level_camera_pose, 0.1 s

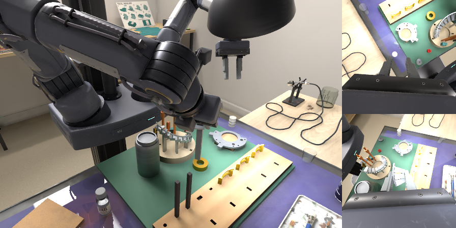R 69 278 435, 31 74 59, 89 -1 -46, 27. L 223 289 761, 4 91 -42, -100 0 -9, 35. Base. Camera 488, 0 51 86, 100 0 0
R517569359531574559589499454027 L556572440504591458400500491035 B500500500

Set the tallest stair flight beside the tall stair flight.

R504563368517574565597500474025
